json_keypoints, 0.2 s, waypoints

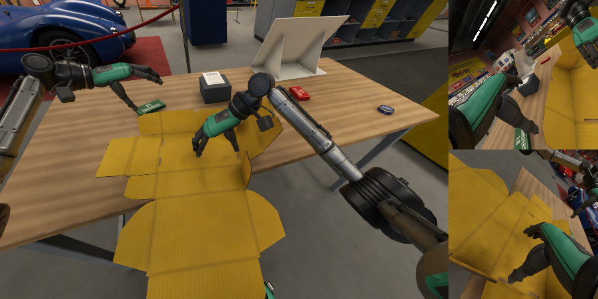R 502 -52 820, 0 -2 -100, 0 100 -2, 96, tips 15 -12 123, 21 106 124, 4 106 125, -13 107 121, -28 104 102. L 690 155 907, 26 -49 -83, -36 75 -55, 96, tips 15 12 123, 21 -105 124, 4 -107 125, -13 -107 122, -28 -104 102. Base. Head -9 35. Camera 190 -13 1191, 64 -12 -76, -15 -99 4
{"right": {"points": [502.6, -50.0, 939.7, 502.5, -109.8, 820.6, 502.5, 6.1, 818.8], "thumb": [14.7, -11.9, 123.0], "index": [21.0, 105.5, 124.2], "middle": [3.8, 106.3, 125.4], "ring": [-12.7, 106.8, 121.5], "little": [-27.9, 104.0, 102.4]}, "left": {"points": [659.4, 214.0, 1007.2, 669.1, 198.7, 875.2, 711.2, 111.7, 939.3], "thumb": [15.1, 12.1, 122.8], "index": [21.1, -105.5, 123.9], "middle": [3.9, -106.6, 125.1], "ring": [-12.5, -106.9, 121.6], "little": [-28.1, -104.4, 102.2]}, "base": [0.0, 0.0, 0.000], "head": [-0.150, 0.619]}

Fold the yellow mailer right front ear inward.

{"right": {"points": [503.0, -50.2, 939.3, 502.8, -110.0, 820.2, 502.8, 6.0, 818.5], "thumb": [14.7, -12.0, 123.4], "index": [20.5, 104.7, 124.5], "middle": [3.7, 106.5, 125.3], "ring": [-12.8, 106.9, 121.4], "little": [-27.9, 105.0, 102.2]}, "left": {"points": [676.9, 225.6, 1002.7, 691.0, 202.4, 872.3, 736.4, 122.4, 942.9], "thumb": [15.2, 12.0, 122.8], "middle": [3.9, -107.0, 125.0]}, "base": [-0.1, 0.0, 0.000]}
